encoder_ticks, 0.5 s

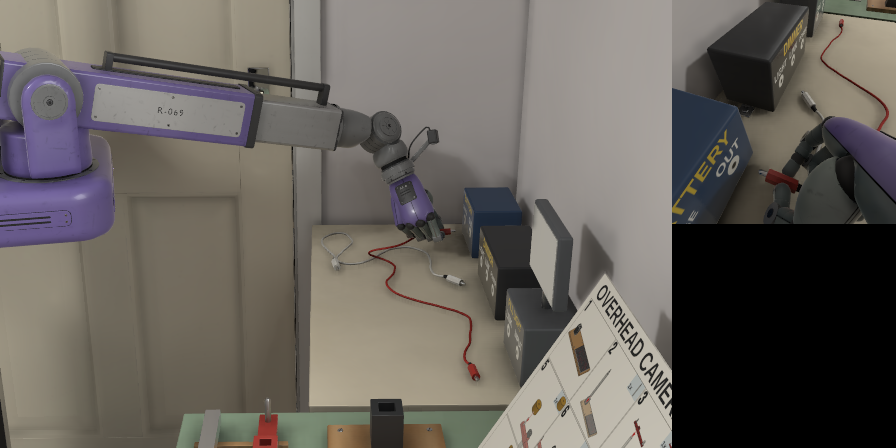R joints -12 77 142 146 65 -41, 749 42 31, 56 15 -81, -18 -94 -30, 0, tips 19 37 104, 19 59 104, 7 32 70, -8 29 64, -17 31 56. Torso joints 621. Base. Camera 166 -1605 720, 21 91 -36, 97 -22 0
1917,2924,142,3711,2786,1580,0,19,37,104,19,59,104,7,32,70,-8,29,64,-17,31,56,621,0,0,2048

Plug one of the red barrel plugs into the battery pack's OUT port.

1923,2924,155,3717,2777,1571,0,18,43,101,20,55,101,7,32,70,-8,29,62,-17,31,57,621,0,0,2048
